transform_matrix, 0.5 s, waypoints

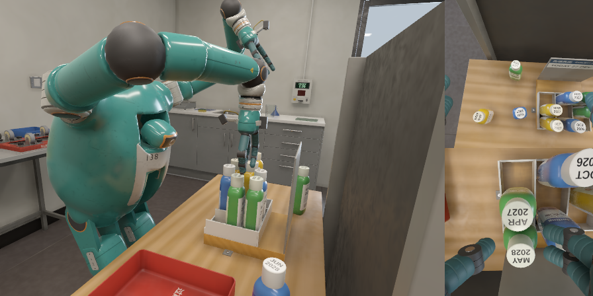R 466 -77 244, 0 0 -100, -1 100 0, 46, tips 0 -32 145, 12 31 147, -12 32 147. L 447 196 516, 59 0 -81, -1 -100 -1, 126, tips 0 75 145, 12 -74 147, -12 -74 147. Base. Camera 610 -700 441, -31 92 -23, 94 33 5
right matrix: -1.000 -0.009 -0.002 0.466 -0.009 1.000 0.002 -0.077 0.002 0.002 -1.000 0.244; gripper: 0.046; thumb: 0.000 -0.032 0.145; index: 0.012 0.031 0.147; middle: -0.012 0.032 0.147
left matrix: 0.810 -0.012 0.587 0.447 -0.014 -1.000 -0.001 0.196 0.586 -0.008 -0.810 0.516; gripper: 0.126; thumb: 0.000 0.075 0.145; index: 0.012 -0.074 0.147; middle: -0.012 -0.074 0.147
base: 0.000 0.000 0.000

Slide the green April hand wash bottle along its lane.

right matrix: -1.000 0.000 0.004 0.447 0.000 1.000 -0.007 -0.076 -0.004 -0.007 -1.000 0.233; index: 0.012 0.032 0.147; middle: -0.012 0.031 0.147
left matrix: 0.810 -0.012 0.587 0.447 -0.014 -1.000 -0.001 0.196 0.587 -0.008 -0.810 0.517
